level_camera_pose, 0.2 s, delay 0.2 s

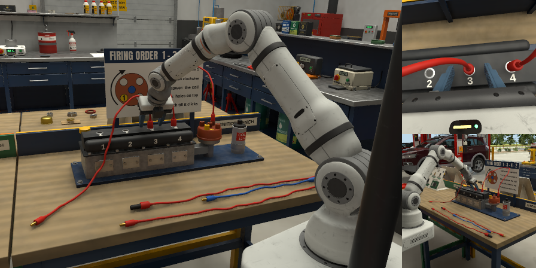R -165 386 1243, -24 82 51, 91 1 41, 60. Base. Camera 559, 1 32 95, 100 -4 0
R459597561476582551591501541060 B500500500

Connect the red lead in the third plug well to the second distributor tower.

R463594553
